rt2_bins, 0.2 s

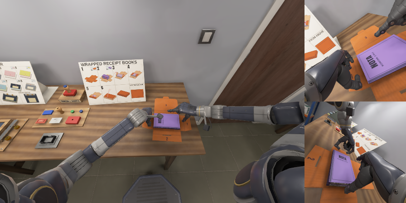R 477 -182 60, 21 40 -89, 41 79 45, 71, tips 15 -12 123, 15 103 124, 6 43 74, -10 40 66, -21 38 60. L 485 -22 18, -2 -18 -98, -99 14 0, 28, tips 16 -17 106, 16 -77 107, 6 -44 74, -10 -40 67, -22 -39 60. Base. Head -4 50. Camera 110 -7 652, 64 -4 -77, -7 -100 0

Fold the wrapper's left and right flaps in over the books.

0 128 128 128 128 128 128 67 128 128 128 128 128 128 128 128 128 128 128 128 128 128 128 128 129 128 128 128 128 180 128 128 128 128 128 128 128 128 128 128 128 128 128 128 128 128 128 128 128 128
